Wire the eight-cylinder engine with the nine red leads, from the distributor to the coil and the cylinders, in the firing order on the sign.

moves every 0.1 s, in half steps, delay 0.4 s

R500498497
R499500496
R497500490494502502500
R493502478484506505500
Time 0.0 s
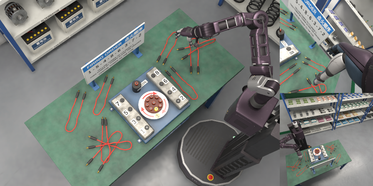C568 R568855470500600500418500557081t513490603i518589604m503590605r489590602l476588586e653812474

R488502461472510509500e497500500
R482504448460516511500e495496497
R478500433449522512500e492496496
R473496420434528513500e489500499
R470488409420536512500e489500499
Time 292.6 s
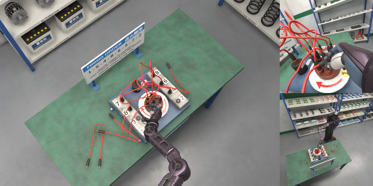C568 R523903391459555573585495552000t501539602i514555605m505538553r491536547l482535543e553851296

hold
hold
hold
hold
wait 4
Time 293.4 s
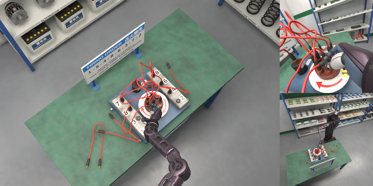C568 R523903391459555573585495552000t501539602i514555605m505538553r491536547l482535543e553851296

hold
hold
hold
hold
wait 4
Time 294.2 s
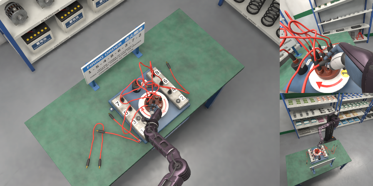C568 R523903391459555573585495552000t501539602i514554605m505538553r491536547l482535543e553851296

hold
hold
hold
hold
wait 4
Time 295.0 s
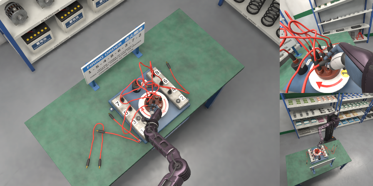C568 R523903391459555573585495552000t501539602i514554605m505538553r491536547l482535543e553851296

hold
hold
hold
Rt507511496i501491497
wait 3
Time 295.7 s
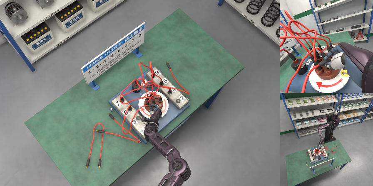C568 R523903391459555573585495552000t501539602i514554605m505538553r491536547l482535543e553851296

hold
hold
hold
Rt512509498i499490497
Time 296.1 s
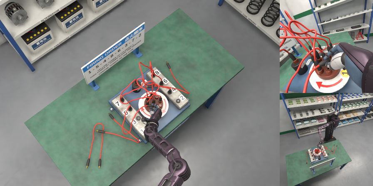C568 R523903391459555573585495552000t501540601i515555605m505538553r491536547l482535543e553851296

hold
hold
Rt510514495i501487495
Rt508512496i501490497
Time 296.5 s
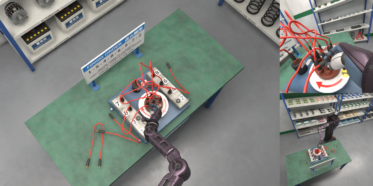C568 R523903391459555573585495552000t502540601i515555605m505538553r491536547l482535543e553851296

Rt507515494i501487495
Rt507513495i501488496
Rt507511496i501489497
Rt507511496
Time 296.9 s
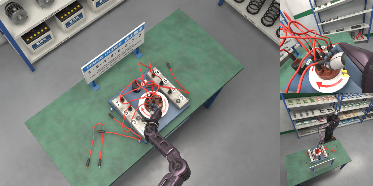C568 R523903391459555573585495552000t505538603i514555605m505538553r491536547l482535543e553851296

hold
Rt506511497
hold
Rt506511496
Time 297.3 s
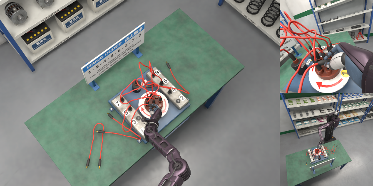C568 R523903391459555573585495552000t504539602i514555605m505538553r491536547l482535543e553851296

hold
hold
hold
Rt506510497
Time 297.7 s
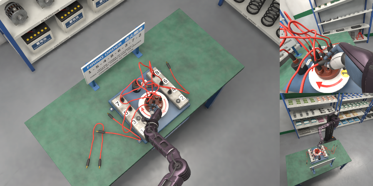C568 R523903391459555573585495552000t503539603i514555605m505538553r491536547l482535543e553851296

hold
hold
hold
hold
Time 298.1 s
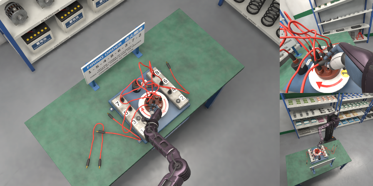C568 R523903391459555573585495552000t503540602i514555605m505538553r491536547l482535543e553851296

hold
hold
hold
hold
hold
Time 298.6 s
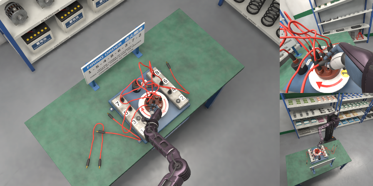C568 R523903391459555573585495552000t502539602i515555605m505538553r491536547l482535543e553851296

Rt506511496
hold
hold
hold
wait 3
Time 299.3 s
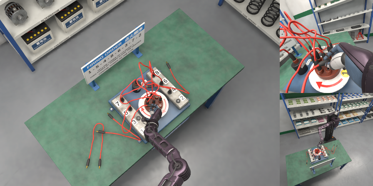C568 R523903391459555573585495552000t502540602i515555605m505538553r491536547l482535543e553851296

hold
hold
hold
hold
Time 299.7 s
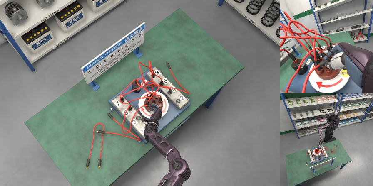C568 R523903391459555573585495552000t502540602i515555605m505538553r491536547l482535543e553851296

hold
hold
hold
hold
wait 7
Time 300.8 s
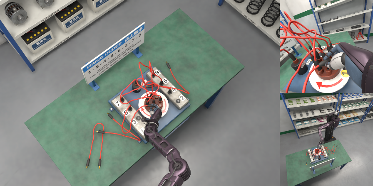C568 R523903391459555573585495552000t501540602i515555605m505538553r491536547l482535543e553851296

hold
hold
hold
hold
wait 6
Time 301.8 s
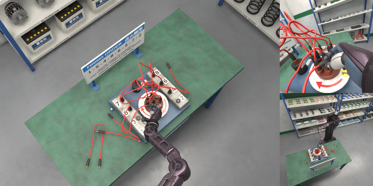C568 R523903391459555573585495552000t501540602i515555605m505538553r491536547l482535543e553851296

hold
hold
hold
hold
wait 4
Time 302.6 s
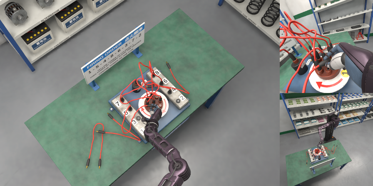C568 R523903391459555573585495552000t501540602i515555605m505538553r491536547l482535543e553851296

hold
hold
hold
hold
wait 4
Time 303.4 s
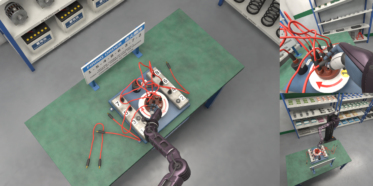C568 R523903391459555573585495552000t501540602i515555605m505538553r491536547l482535543e553851296

hold
R495492485495496498500
R491484469491490495500
R487480456486486493500
R482480449485484491500e537504464
R475486443485484491500t506511496i501488496e532502468
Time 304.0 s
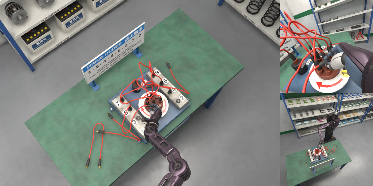C568 R523903391459555572585495552000t501540602i515555605m505538553r491536547l482535543e554851295

R469492439485482491500t506509497i500490497
R464500433484482489500
R460502430484482488500i500490497
R458508431484482488500
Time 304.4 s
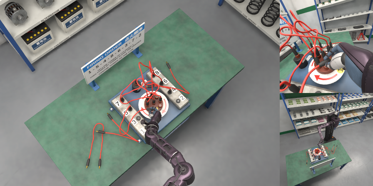C568 R521899382456563563580496560000t501540602i515555605m505538553r491536547l482535543e560852289

R457514432484482488500t506513495i501487495
R457522434486482489500t507516494i502484494
R459528437488484488500t506510497i501490497
R460536439488484488500
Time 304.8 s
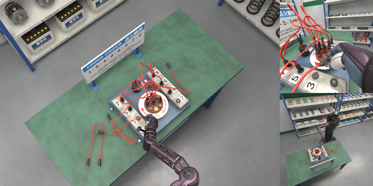C568 R514900369454572552573497569000t502540602i514555605m505538553r491536547l482535543e564850285

R459542442488484488500
R460544443489484490500
R460544445489486490500e483508516
R461544447491486489500
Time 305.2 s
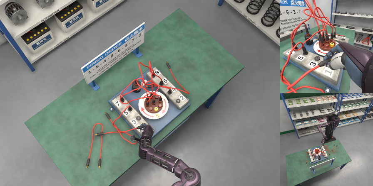C568 R507904357455580540564498577000t502540602i515554605m505538553r491536547l482535543e564849285

R460544450491488489500
R465544454491490491500
R467544460495492493500
R471542465496492495500
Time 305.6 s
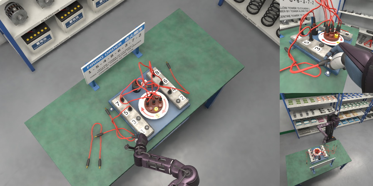C568 R500913346458586530556499583000t502540602i515554605m505538553r491536547l482535543e561850288

R473540468496494495500
R477538473496494495500
R481538476
R485534480499498498500
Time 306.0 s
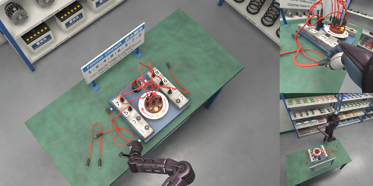C568 R494922337461589524551499586000t503539602i515554605m505538553r491536547l482535543e555850294

R488530483
R493518490
Rt504512496
R499500498
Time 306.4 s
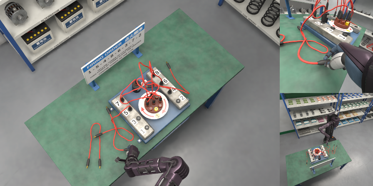C568 R490929332463590520548500588000t504539603i515555605m505538553r491536547l482535543e548851299

hold
hold
Rt503510497i500491498
Rt501504499i500497499
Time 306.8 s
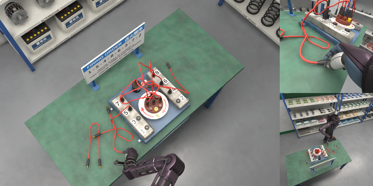C568 R489932331463591520548500588000t504539603i515555605m505538553r491536547l482535543e546851301

Rt500499500i500501500
Rt500497500i500503500
Rt500495499i501506500
Rt503481500i500513500m500499504r500500501l500498502
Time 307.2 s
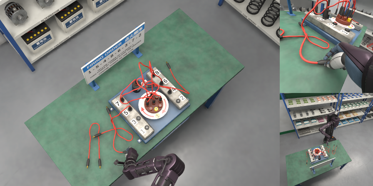C568 R489932331463591520548500588000t504539603i514555605m505538553r491536547l482535543e546851301

Rt506482501i499514500m500500505r500498505l500498505
Rt507486501i498511500m500500505r500499504l500499503
R499498498i498501500m500500505r500498504l500500502
R501482497t503498500i499494500m500500504r500498503l501500501
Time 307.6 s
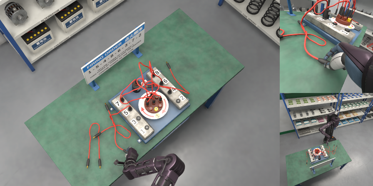C568 R489932331463591520548500588001t504535603i515559605m505537553r491536547l482535543e546851301

R503460497i500490500m500500503
R507434495m500500502r500500502l500500501
R509416491i500496500l500500501
R509406491l500500501
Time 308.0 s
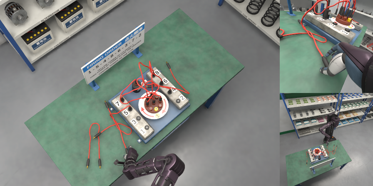C568 R489932331463591520548500588022t511519604i513569605m505537560r492534552l482533546e546851300

R510406493r500500501l500500501
R507420495t501500500r500500501l500500501
R505438496l500500501
R501464497r500501501l501500501
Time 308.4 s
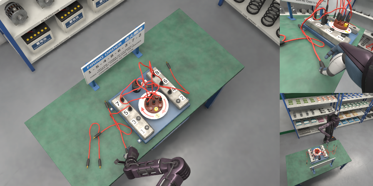C568 R491920330463591520548500588018t512518604i513561605m505537562r492533554l482533548e556849293

hold
hold
Rl500500501
hold
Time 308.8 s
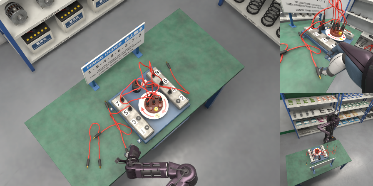C568 R492905329463591520548500588018t513518604i513561605m505537562r492533555l482533549e562848288

B503499500
B515497500
B529495499
B536494499
B531495499
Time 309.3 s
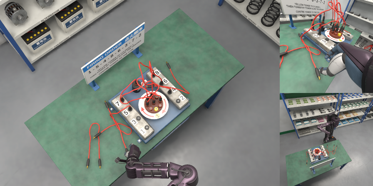C568 R492904329463591520548500588018t513518604i513561605m505537562r492534556l482533550e561848288

B517497500
hold
hold
hold
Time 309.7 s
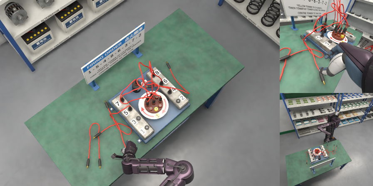C568 R484905337463591520548500588018t513518604i513561605m505537562r492534556l482533550e552848297

hold
hold
hold
hold
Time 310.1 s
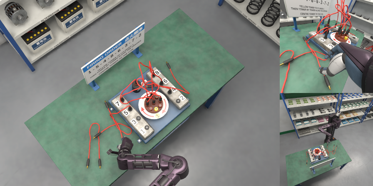C568 R483904338463590521548500588018t513518604i513561605m505537562r492534556l482533550e552848297

hold
hold
hold
hold
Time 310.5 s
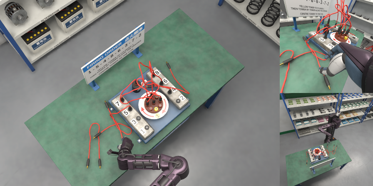C568 R482905339463591520548500588018t513518604i513561605m505537562r492534556l482533550e552848297

Re496482506
hold
hold
hold
hold
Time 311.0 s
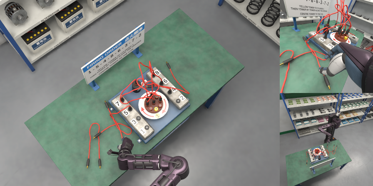C568 R483905339463591520548500588018t513518604i513561605m505537562r492534556l482533550e552848298

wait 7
Re458396528
Re438362538
hold
hold
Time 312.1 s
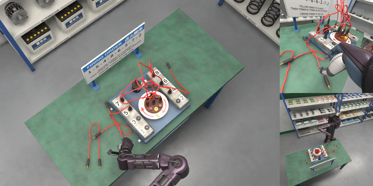C568 R482905339463591520548500588018t513518604i513561605m505537562r492534556l482533550e551846298

hold
hold
R493498510497492493500
R491496524491484484500t501507499i501492499r500500499l500500499
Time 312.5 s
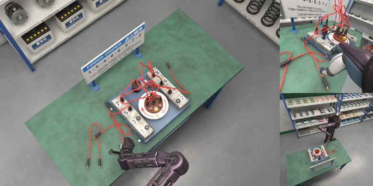C568 R484904339463590521549499587018t513518604i513561605m505537562r492534556l482533550e546831302

R482496543485474472500t500502500i500498500r500499500l501500500
R475494557482466464500t501510499i501490498m500500499r500500499l500500499
R464494562478460466500t499498501i499501500m500500501r500500501l500500501
R453494556476454471500i499502501r500501500
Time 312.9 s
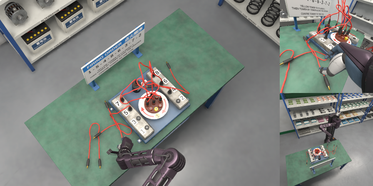C568 R482904340466593517544500590016t513519604i513560605m505537562r492534556l482533550e543829303

R442494546471450480500i499505501m500500501r500500501
R435498536471448489500t500498500r500500499
R433500526470448500500r500499500
R431504518471448509500l500500499
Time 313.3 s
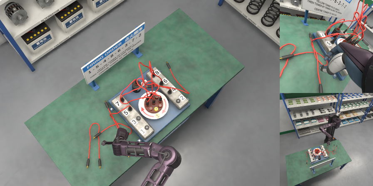C568 R476904351485599497522506597012t513522604i513556605m505537563r492534556l482533550e539836308

R433506512473448518500e459566516
R438510508475452527500e460558513
R446514507476456535500r500501500
R453516508479460540500
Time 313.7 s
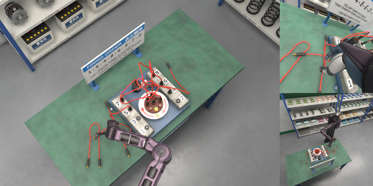C568 R464904356492596473489526596015t513520604i513558605m505537563r492533556l482533551e531849313

R467522510484466547500
R480526513488474551500
R499534518495482557500
R514542522498490560500
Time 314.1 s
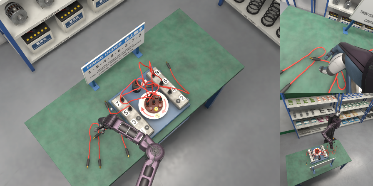C568 R453906357484587454455535582015t513520604i513558605m505537563r492534556l482533550e523859315

R526562524503498560500
R526578519505504555500
R513580505504504538500
R497564493
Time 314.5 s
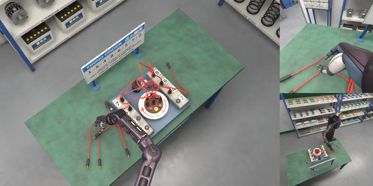C568 R451912360461574445434519573015t513520604i513558605m505537563r492534556l482533550e522867314

R491536489
R494514492502500499500
R498500496
hold
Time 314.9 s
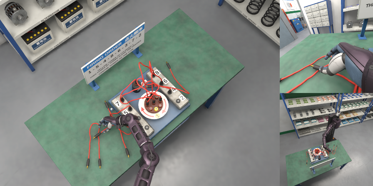C568 R453925363442562447433500574015t513520604i513558605m505537563r492534556l482533550e518881309

hold
hold
hold
R498496496
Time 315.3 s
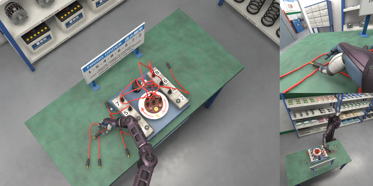C568 R453927362442562448433500574015t513520604i513558605m505537563r492534556l482533550e517882309

hold
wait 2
R491506489498500501500
R481512482497498503500
R474520476
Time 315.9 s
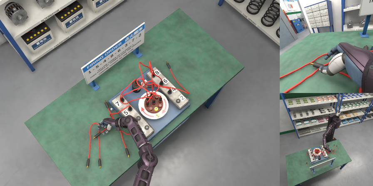C568 R452927362442562448433500574015t513520604i513558605m505537563r492534556l482533550e517882309

R476524480i500499500
R485526485498500501500t500504499i500495499m500500499r500500499
R491524491t500502500i500498500r500499500
R498514495t500505499i500496499r500500499
Rt500500501i500501501r500500501
